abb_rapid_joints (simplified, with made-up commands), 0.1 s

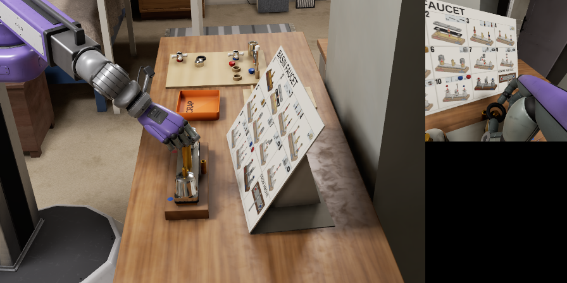R joints 43 82 85 37 -47 -17, 618 -366 118, 29 33 -90, 82 -57 5, 11, tips 17 26 104, 17 72 105, 7 33 78, -8 29 70, -17 31 62. Torso joints 708. Camera 832 -1480 824, -11 84 -53, 99 11 -4
MoveAbsJ [42.8,81.6,84.8,36.6,-47.2,-16.5], v10, fine, tool0;
g_MoveTo 11.3;
Set_thumb [17.2,26.2,103.8];
Set_index [17.0,71.6,105.2];
Set_middle [7.0,33.5,77.5];
Set_ring [-8.0,29.4,70.0];
Set_little [-17.1,30.8,62.4];
Set_torso [707.6];

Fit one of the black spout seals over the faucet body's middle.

MoveAbsJ [42.9,81.0,84.3,37.5,-46.5,-17.5], v40, fine, tool0;
g_MoveTo 7.7;
Set_thumb [17.3,28.3,103.0];
Set_index [17.7,69.0,104.5];
Set_middle [7.1,33.5,77.7];
Set_ring [-8.2,29.4,69.0];
Set_little [-16.1,31.1,63.2];
